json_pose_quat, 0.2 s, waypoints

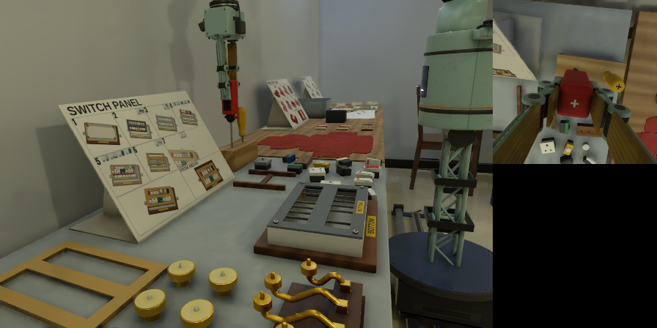R 742 533 254, 0 0 -100, -4 -100 0, 41. Base. Camera 284 1505 304, 38 -89 -26, -92 -38 -5
{"arm": {"position": [0.742, 0.533, 0.254], "rotation": [0.001, 1.000, -0.022, 0.000], "gripper": 0.041}, "base": [0.000, 0.000, 0.000]}

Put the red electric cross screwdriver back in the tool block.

{"arm": {"position": [0.742, 0.533, 0.240], "rotation": [-0.002, 1.000, -0.022, 0.002], "gripper": 0.032}, "base": [0.000, 0.001, 0.000]}
